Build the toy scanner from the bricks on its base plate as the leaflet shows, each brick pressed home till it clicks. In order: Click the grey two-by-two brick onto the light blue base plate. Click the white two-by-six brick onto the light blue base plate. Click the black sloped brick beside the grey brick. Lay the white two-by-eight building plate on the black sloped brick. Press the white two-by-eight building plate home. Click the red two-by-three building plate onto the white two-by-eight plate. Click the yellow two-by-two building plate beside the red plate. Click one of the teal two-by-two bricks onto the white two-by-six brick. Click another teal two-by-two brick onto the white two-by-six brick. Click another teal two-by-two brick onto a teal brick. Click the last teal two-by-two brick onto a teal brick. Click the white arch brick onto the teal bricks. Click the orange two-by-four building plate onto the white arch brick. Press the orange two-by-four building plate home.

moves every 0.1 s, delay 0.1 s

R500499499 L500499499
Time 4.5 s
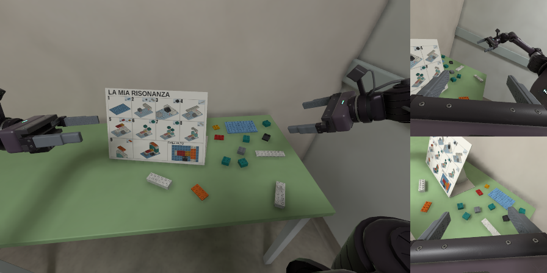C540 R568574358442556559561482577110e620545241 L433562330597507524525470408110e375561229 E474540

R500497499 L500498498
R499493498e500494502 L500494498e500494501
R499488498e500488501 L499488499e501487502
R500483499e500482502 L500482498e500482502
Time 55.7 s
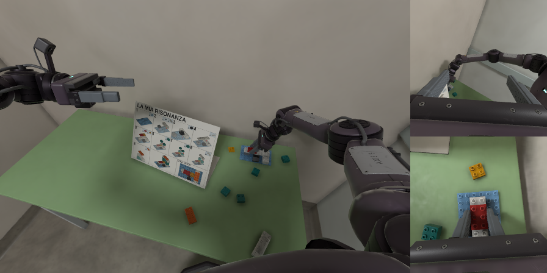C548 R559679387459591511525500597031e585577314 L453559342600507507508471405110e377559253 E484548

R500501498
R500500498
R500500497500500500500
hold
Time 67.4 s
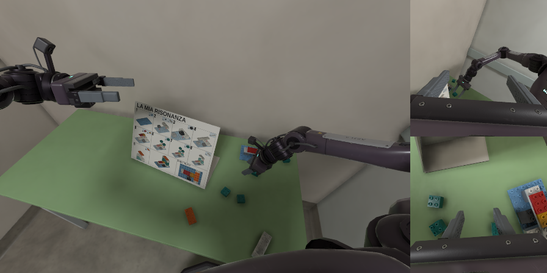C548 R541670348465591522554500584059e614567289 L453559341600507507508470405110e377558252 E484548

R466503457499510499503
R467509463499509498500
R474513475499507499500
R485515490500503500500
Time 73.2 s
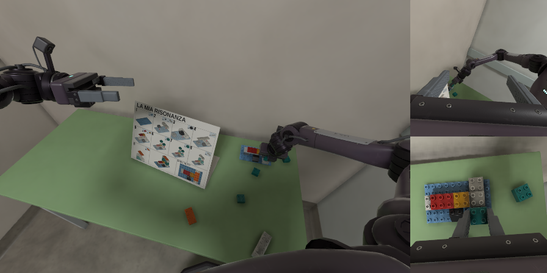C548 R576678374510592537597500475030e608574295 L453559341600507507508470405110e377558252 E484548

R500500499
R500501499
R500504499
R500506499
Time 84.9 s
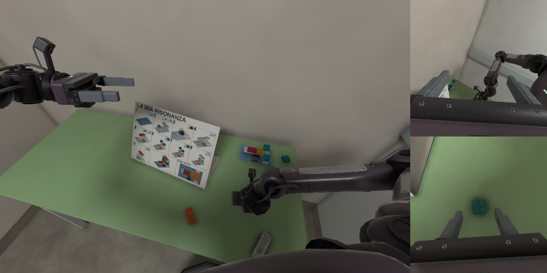C548 R538676321503592539600500495061e608578293 L453559341600507507508470405110e377558252 E484548

R502515507500496500500
R501518508500496500500
R501515506
R500510503
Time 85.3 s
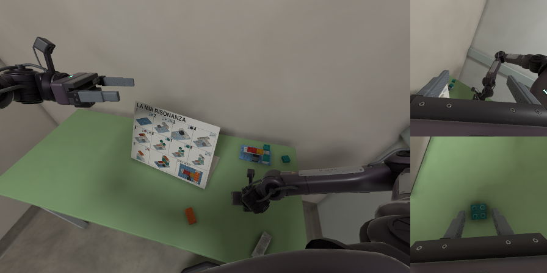C548 R538683325500592539600500500047e607579293 L453559342600507507508470405110e377558252 E484548

R500505501
R500501500500500500460
R500500499500500500460
R500500499500500500468
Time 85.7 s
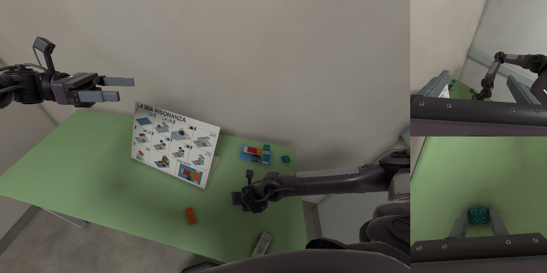C548 R538685326500592539600500500031e607580293 L453559341600507507508470405110e377558252 E484548

hold
R500498500
R501491500
R502483502
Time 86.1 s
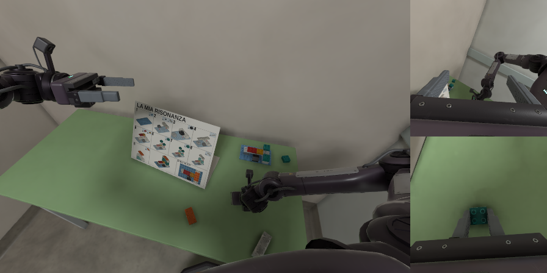C548 R538684326500592539600500500030e607579293 L453559341600507507508470405110e377558252 E484548

R511476513500502500500
R521474526500504500500
R530479537500506500500
R535486545500507500500
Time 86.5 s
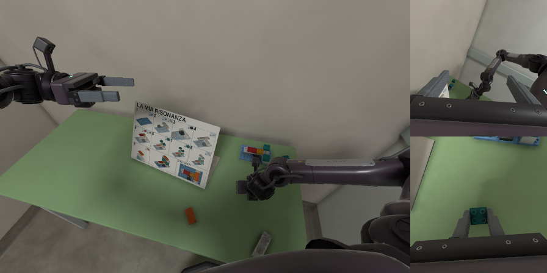C548 R546674336502592539600500495030e612572291 L453559341600507507508470405110e377558252 E484548

R537489548500507500500
R537489547500507500500
R536489547501508500500
R536489546501508499500
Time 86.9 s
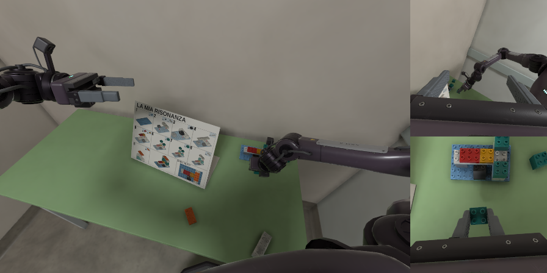C548 R563670358506592538599501484030e613569290 L453559341600507507508470405110e377558252 E484548

R534491544500507499500
R531496539500506500500e490501513
R519505524
R508511510501501500500
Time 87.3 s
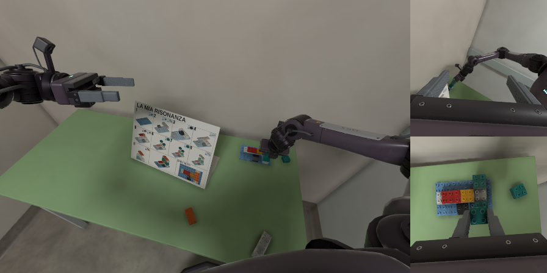C548 R575669374509592537597500475030e610569294 L453559341600507507508470405110e377558251 E484548

R502509501
hold
hold
hold
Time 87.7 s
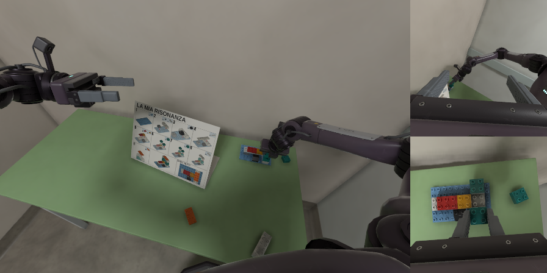C548 R576671375509592538597500475030e609570295 L453559341600507507508470405110e377558252 E484548

R499502498
R499504498500501500500
R500503498
R500501499
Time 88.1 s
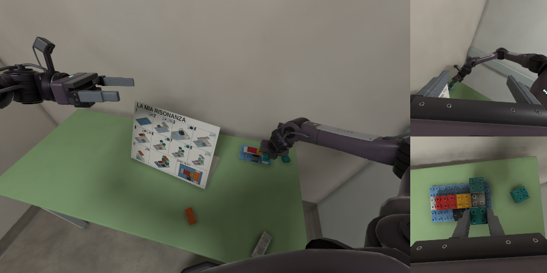C548 R576673374510592538597500474030e609571295 L453559341600507507508470405110e377558251 E484548

R500501499
R499502499
R499503499
R500506499
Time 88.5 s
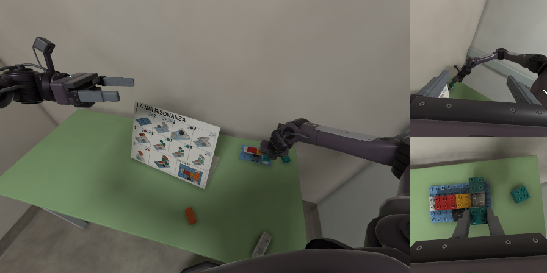C548 R576673375510592538597500474030e609571295 L453559341600507507508470405110e377558252 E484548

R500508499
R500509500499500500500
hold
hold
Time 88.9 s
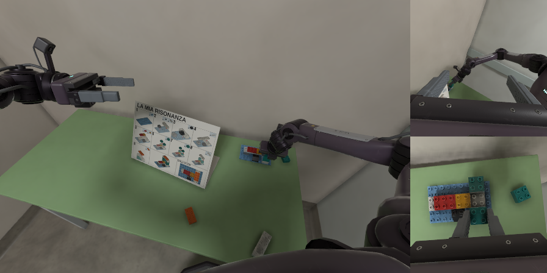C548 R576674376510592538597500474030e608572297 L453559342600507507508471405110e377559253 E484548

R500504499
R500502499
R500501499
hold
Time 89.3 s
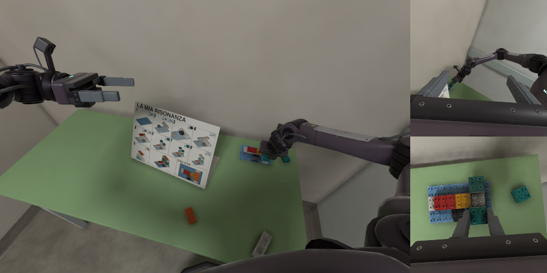C548 R576674375510592538597500474030e608572296 L453559342600507507508470405110e377558252 E484548

hold
R500501498500500500510
hold
hold
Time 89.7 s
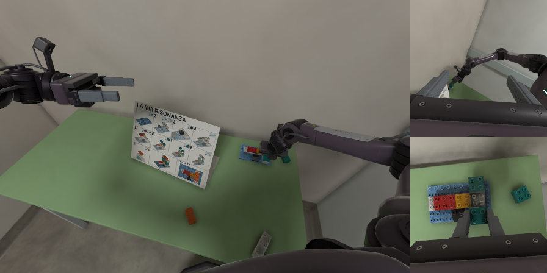C548 R576674375510592538597500474031e608572296 L453559341600507507508470405110e377558252 E484548

hold
hold
hold
R499495499
R499488499
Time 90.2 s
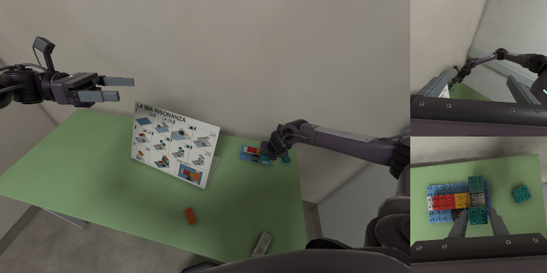C548 R576675374510592537597500474040e608571295 L453559341600507507508470405110e377558252 E484548

R502476499500499500503
R505463498501498500500
R517465495502494500518
R535478492503488500500
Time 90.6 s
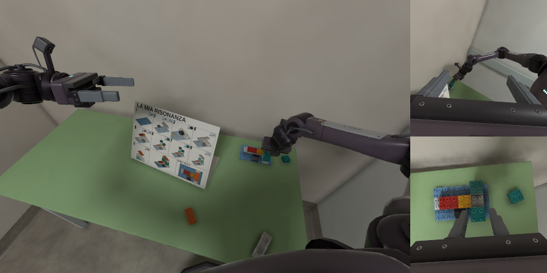C548 R577663374509592539597501477040e614565290 L453559341600507507508470405110e377558251 E484548

R548496490504484499519
R551511490504482499500
R542523495504484500500
R529533501503489500500
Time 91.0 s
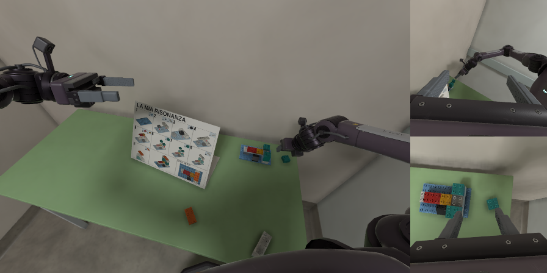C548 R597663371500590545600500501062e620560280 L452559341600507507508470405110e376558252 E484548

R515533504502494500500
R505524504
R500513502
R499504500501500500500
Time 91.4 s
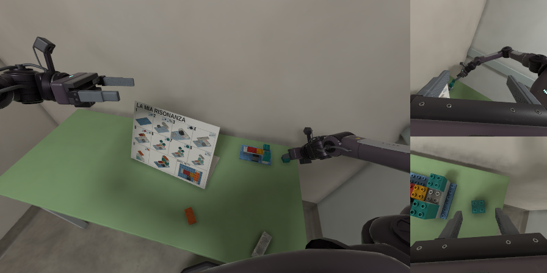C548 R603676372496589546600500509062e618565283 L452559341600507507508470405110e376558251 E484548

hold
hold
hold
R499503501500500500493
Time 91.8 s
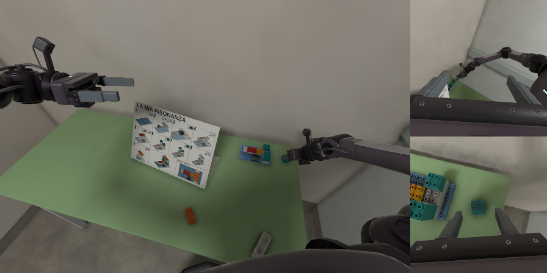C548 R603676373496588547600500509062e618565283 L452559341600507507508470405110e376558252 E484548

R498508504500500500484
R498513506
R498516508
R498514507
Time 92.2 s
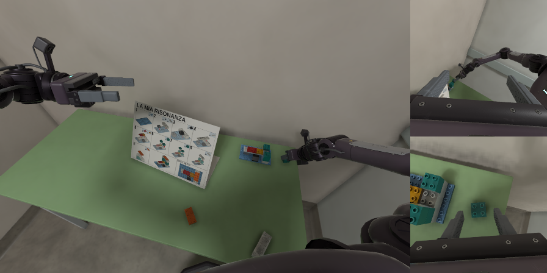C548 R603681375495588547600500509046e615570287 L452559341600507507508470405110e377558252 E484548

R499509504
R500504502
hold
hold
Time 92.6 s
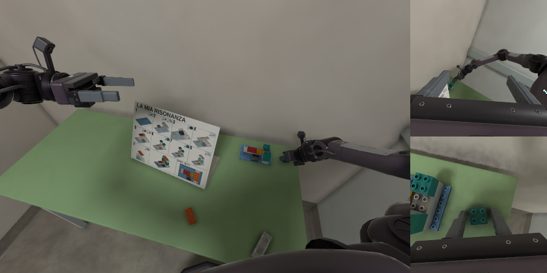C548 R603685377495588547600500509046e613572289 L453559341600507507508470405110e376558252 E484548

R500498499500500499460
R499499499500500499460
R499499499500500500460
hold
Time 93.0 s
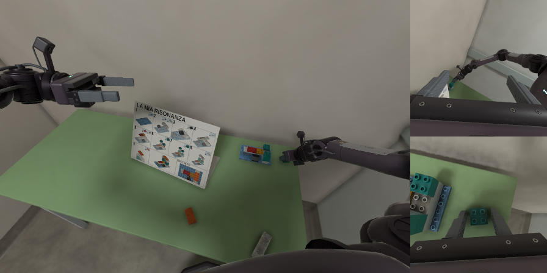C548 R603685377496588547600500509046e613572289 L452559341600507507508470405110e376558252 E484548

R500498499500500500460
R500499499500500500469
R499497499
R499492499
